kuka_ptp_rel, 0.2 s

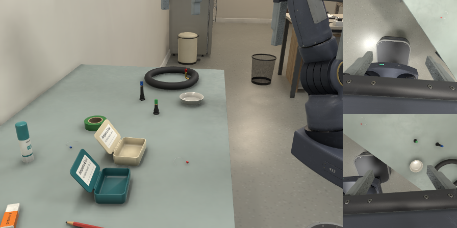R joints 8 13 -7 51 -19 110 -22, 410 -435 1121, 0 0 -100, 0 -100 0, 110. L joints -47 42 -4 43 -12 108 40, 442 -59 1100, 0 0 -100, 0 -100 0, 110. Torso joints 382. Camera 962 236 1227, -56 -71 -42, -79 62 0

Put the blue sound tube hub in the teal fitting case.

R: PTP_REL {A1 0.58, A2 -0.26, A3 0.66, A4 0.86, A5 -0.12, A6 -0.59, A7 0.18}
L: PTP_REL {A1 0.00, A2 -0.30, A3 -0.14, A4 1.13, A5 0.10, A6 -0.83, A7 0.07}
SET_torso({t1 10.2})
